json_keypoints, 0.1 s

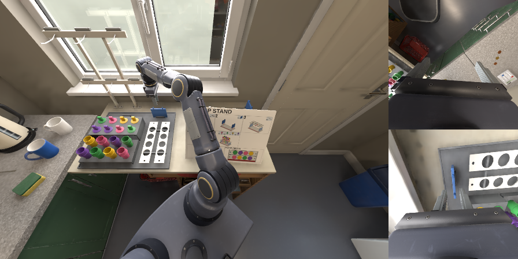R 641 -326 150, 0 0 -100, -71 71 0, 30. L 343 464 322, 0 0 -100, 0 100 0, 110. Base. Head -45 53. Camera 26 -52 687, 43 -43 -80, -70 -71 0
{"right": {"points": [641.4, -326.3, 269.9, 659.1, -343.7, 149.8, 623.6, -308.3, 149.9]}, "left": {"points": [343.0, 463.9, 441.9, 342.7, 528.8, 321.9, 342.7, 398.8, 322.0]}, "base": [0.0, 0.0, 0.000], "head": [-0.780, 0.918]}

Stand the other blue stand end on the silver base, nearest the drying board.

{"right": {"points": [639.6, -324.7, 253.1, 657.4, -342.0, 133.1, 621.9, -306.7, 133.2]}, "left": {"points": [343.1, 463.9, 441.8, 342.9, 528.9, 321.8, 342.9, 398.9, 321.8]}, "base": [0.1, 0.1, 0.000], "head": [-0.778, 0.918]}
